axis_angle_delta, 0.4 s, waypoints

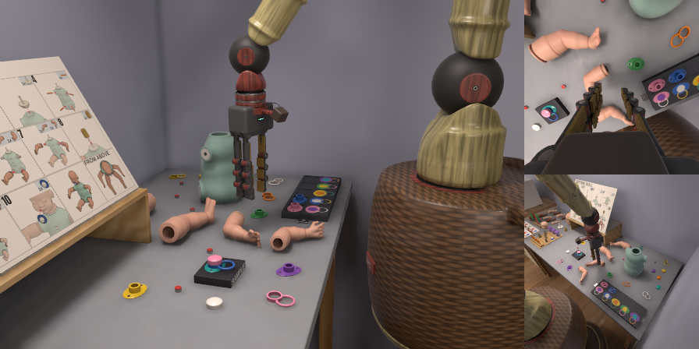R 446 -78 104, -1 -1 -100, -68 -74 1, 40. Base. Camera 460 936 437, -3 -96 -29, -100 4 -1

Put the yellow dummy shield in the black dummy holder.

position: 9.4 11.6 -0.1; rotation: 0.10 -0.05 0.99 5.4
base: 0.0 0.0 0.0
